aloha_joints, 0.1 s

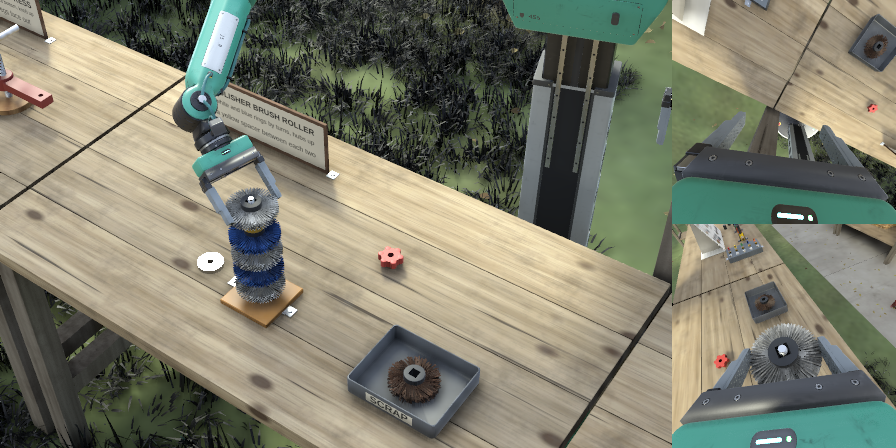R joints 34 75 -55 80 -42 49 -87, 583 -493 250, 43 67 -61, 84 -54 0, 96. L joints 96 57 -84 122 99 -98 66, 475 249 486, 0 0 -100, 0 -100 0, 110. Torso joints 855. Camera 1862 149 1518, -69 -26 -68, -32 95 -3
[1.679, 0.998, -1.463, 2.130, 1.726, -1.707, 1.146, 1.00, 0.592, 1.302, -0.964, 1.402, -0.728, 0.851, -1.517, 0.87, 0.855]

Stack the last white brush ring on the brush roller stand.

[1.679, 0.999, -1.463, 2.131, 1.726, -1.707, 1.146, 1.00, 0.578, 1.282, -0.965, 1.379, -0.726, 0.845, -1.539, 0.78, 0.855]
